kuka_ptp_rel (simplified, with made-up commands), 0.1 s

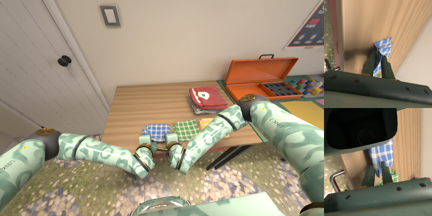R joints 80 23 -125 123 37 -103 65, 411 -70 811, 72 12 -69, 69 0 72, 17. L joints 70 18 -112 117 39 -107 56, 418 20 815, 72 -11 -68, 69 0 73, 17. Torso joints 311. Base. Head -8 48. Camera 155 -11 1345, 66 -9 -74, -14 -99 0

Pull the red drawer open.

R: PTP_REL {A1 -0.17, A2 0.12, A3 0.25, A4 0.71, A5 0.72, A6 -0.94, A7 0.10}
L: PTP_REL {A1 -0.47, A2 0.04, A3 0.13, A4 0.64, A5 0.15, A6 -1.11, A7 0.42}
